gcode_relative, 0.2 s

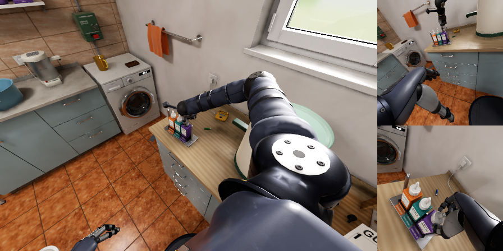R 555 -467 159, 7 3 -100, 47 -88 0, 22, tips 15 21 124, 16 70 126, 7 44 69, -10 41 63, -21 40 56. L 303 120 146, -18 -29 -94, -66 74 -10, 96, tips 15 12 123, 21 -106 124, 4 -106 125, -13 -107 122, -28 -104 102. Base. Head -44 47. Camera 108 -55 776, 49 -47 -73, -69 -72 0

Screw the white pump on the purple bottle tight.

T1 G91 G1 X0.0 Y0.0 Z0.0 A0.0 B0.0 C0.0 S16.3
T1 M100 (thumb) -12.5 5.0 0.0
T1 M100 (index) 11.2 -4.4 0.0
